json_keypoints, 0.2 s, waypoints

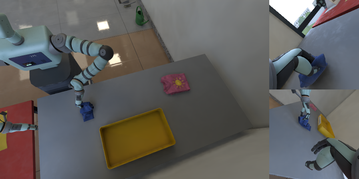R 514 -106 133, 0 1 -100, 34 94 1, 34, tips 12 16 104, 18 62 105, 4 63 105. L 421 194 51, 8 -3 -100, -94 32 -8, 4, tips 14 -33 103, 18 -50 105, 3 -49 104. Base. Camera 787 464 998, -36 16 -92, 31 95 4
{"right": {"points": [513.5, -106.7, 252.7, 504.6, -131.3, 132.5, 522.7, -80.8, 132.8], "thumb": [12.3, 16.1, 104.2], "index": [17.9, 62.0, 105.1], "middle": [3.6, 62.7, 105.1]}, "left": {"points": [411.5, 197.9, 170.9, 409.6, 198.1, 50.3, 432.0, 190.6, 52.2], "thumb": [13.8, -33.0, 103.1], "index": [17.5, -49.6, 105.0], "middle": [3.3, -48.9, 104.5]}, "base": [0.0, 0.0, 0.000]}

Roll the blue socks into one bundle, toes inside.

{"right": {"points": [513.3, -106.6, 252.7, 504.5, -131.4, 132.6, 522.6, -80.6, 132.9], "thumb": [12.4, 15.8, 104.2], "index": [17.9, 61.2, 105.1], "middle": [3.6, 62.7, 105.0]}, "left": {"points": [436.0, 191.7, 180.6, 419.3, 195.7, 61.4, 438.4, 190.0, 60.2], "thumb": [14.1, -44.5, 98.9], "index": [17.0, -39.3, 101.1], "middle": [3.5, -45.1, 102.7]}, "base": [0.0, -0.1, 0.000]}
